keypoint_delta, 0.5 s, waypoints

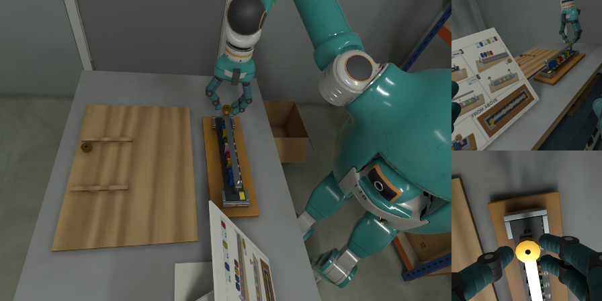R 77 485 534, 0 100 -1, 100 0 1, 25, tips 0 -22 146, 12 20 147, -12 20 147. L 388 369 24, -79 20 58, 61 28 74, 126, tips 0 75 145, 12 -74 147, -12 -74 147. Base. Camera 1439, 12 78 62, 99 -15 0

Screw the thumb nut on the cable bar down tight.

R501500499526500454473500544t500500500i500499500m500500500 L500500500 B500500500
